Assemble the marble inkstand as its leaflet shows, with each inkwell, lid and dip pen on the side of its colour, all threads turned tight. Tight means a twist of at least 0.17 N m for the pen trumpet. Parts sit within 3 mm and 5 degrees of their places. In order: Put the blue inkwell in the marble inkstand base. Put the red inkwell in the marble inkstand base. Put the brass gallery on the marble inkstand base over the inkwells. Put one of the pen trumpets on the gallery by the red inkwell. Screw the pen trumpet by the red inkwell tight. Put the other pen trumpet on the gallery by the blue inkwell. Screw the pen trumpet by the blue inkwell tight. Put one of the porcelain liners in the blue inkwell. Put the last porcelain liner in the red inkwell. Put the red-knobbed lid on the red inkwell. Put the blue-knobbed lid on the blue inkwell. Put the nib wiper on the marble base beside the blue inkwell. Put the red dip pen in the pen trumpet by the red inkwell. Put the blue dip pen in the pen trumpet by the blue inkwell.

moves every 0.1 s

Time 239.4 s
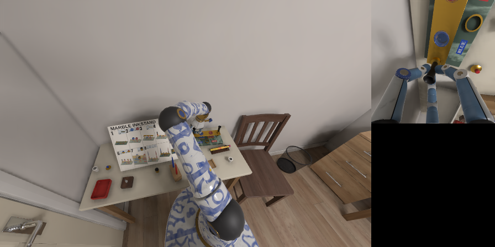C544 R517669399481596519475514404011t500485647i510507646m487503647e491572325

R498499499505476496500t500505498i495497498m505498498
R498499499509453491500t500501500i499500500m499500500
R498499499511442488500t500499500i501500500m499501500e507492499
R498500500511441488500t500499500i501500500m499501500
R499500500512441489500t500498499i501500499m498502500
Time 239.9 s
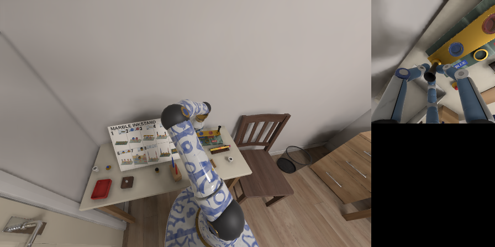C544 R517669399481596519549526417015t500484648i511510647m487504647e494569325

R499500500512442489500t500497499i502500499m497502500e511491499
R500500500512442488500t500496500i506499500m496504500
R499500501511443488500t500498500i507499500m497504500
R500499500511442488500i506498500m498504500
R501499500511442488500i503499500e512493500
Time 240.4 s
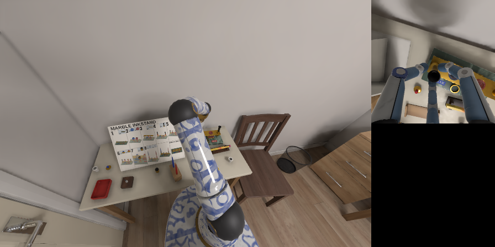C544 R516669399481596520598517510024t500480647i518510646m483508647e501564324

R501500500511444489500i500500501
R500500500511443489500i499501500m500501500
R501499500511442488500
R500499500511443488500i499500500e512494500
R500500500511443488500
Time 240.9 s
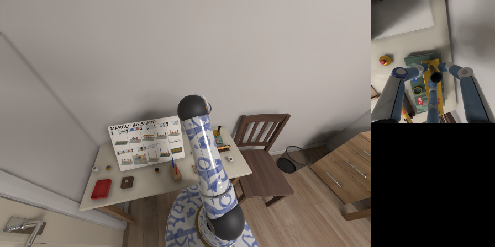C544 R516669399480596520541490591024t500480647i518510646m483510647e508560324

R500500500511442488500
R501499500511442488500
R501500500511443488500e514496501
R500500500511442488500
R500500500511443489500
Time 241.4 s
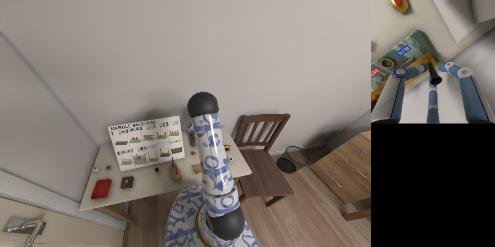C544 R517669399480596520447473580024t500480647i518510647m483510647e516558324

R500499500511444489500
R500499500511444488500
R500500500511442488500e513499500
R501500500511442488500
R500500500511443488500
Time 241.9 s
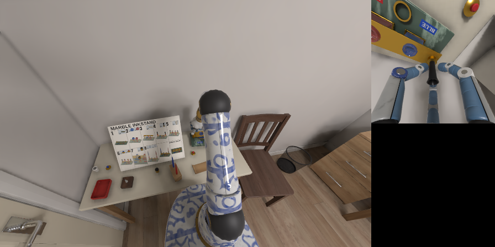C544 R517669399480596519404485476024t500480647i517510647m483510647e525556324

R500499500510447489500
R500500500507466493500
hold
R500500499500498500500
hold
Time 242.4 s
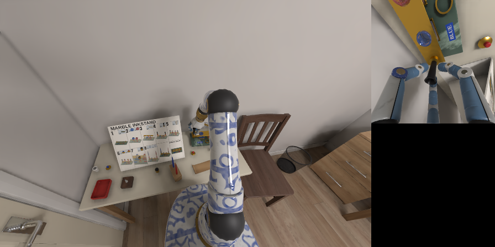C544 R517669399480596519428499431024t500480647i517510647m483510647e529556324

hold
Rt500504500i497498500m502499500
Rt500506500i495497500m504497500
hold
Rt500504500i495497500m505497500
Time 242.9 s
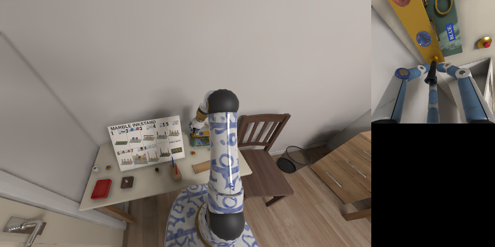C544 R517669399480596519428499431017t500484647i514508647m485508647e529556324

Rt500500499i495497500m505498500
Ri495497500m505498500
Rt500504499i498499499m502499499
Rt500508497i494497496m505497496
Rt500511496i491495494m509495494
Rt500512495i489494493m512493493
R500499500500504501500t500511495m511493494
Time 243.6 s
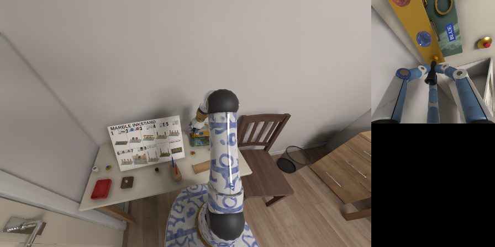C544 R517669399480596519428499431011t500486647i510506646m488507646e529556324

R500499499496524505500
R500499498491545509500
R499499498488556512500e481500499
R500499498488558512500
R500499498488559512500m510490493
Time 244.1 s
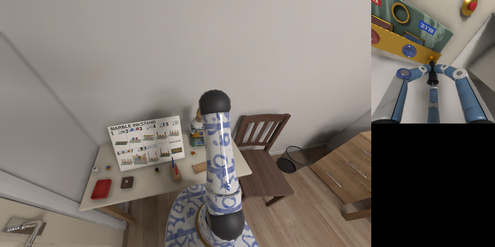C544 R517669398480596519402480501010t500486647i510505646m488509647e523556324

R500499499488559512500
R500499498489558512500
R500499498489558512500e482503499
R500499498488558512500t500508496i490495494m510488492
R500499498488558512500
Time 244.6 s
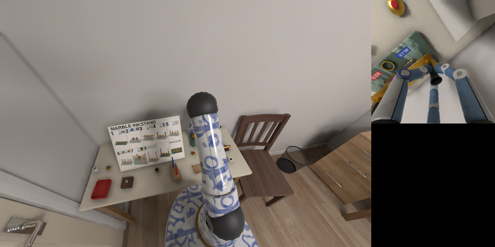C544 R517669398480596519461474589010t500488646i510506647m489510647e514558324

R500498498489558512500
R500498498489558512500t500507497i488495494m509487494
R500498498488559512500e483507499
R500499498488558512500
R500499498489558512500i486496493m507486494
